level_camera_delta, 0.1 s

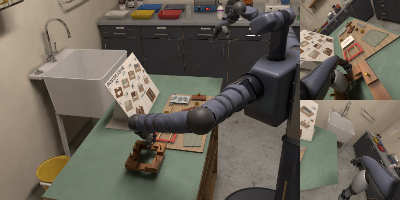R 365 672 1830, 0 100 0, -66 0 76, 96, tips 15 -12 123, 21 106 124, 4 106 125, -13 107 122, -28 104 102. L -74 914 1181, 0 100 1, -26 1 -97, 27, tips 15 -24 124, 25 -66 125, 7 -67 125, -10 -42 56, -22 -42 51. Base. Camera 966, -4 50 87, 100 8 0

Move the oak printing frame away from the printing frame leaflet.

R500501501 L503518497499500500485t503470489i497517494m499513494r500501501l500500500 B500500500
